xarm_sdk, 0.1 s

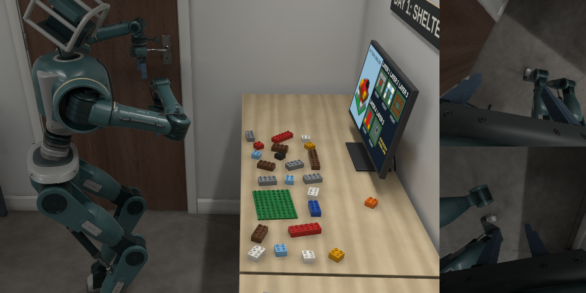R 354 61 48, 0 0 -100, 100 -6 0, 44. L 332 398 202, 1 0 -100, 0 -100 0, 110. Base. Camera 41 -1698 934, 26 84 -47, 95 -30 -1
right.set_servo_cartesian([353.9, 61.2, 48.4, 179.7, 0.1, 86.4])
right.set_gripper_position(337)
left.set_servo_cartesian([331.6, 398.3, 201.8, -179.9, -0.4, 0.0])
left.set_gripper_position(850)
base.move(0.0, 0.0, 0.0)

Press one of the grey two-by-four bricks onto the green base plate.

right.set_servo_cartesian([353.9, 61.0, 48.4, 179.7, 0.1, 86.4])
left.set_servo_cartesian([331.8, 398.4, 201.7, -179.9, -0.4, 0.0])
base.move(8.7, 0.9, -0.2)
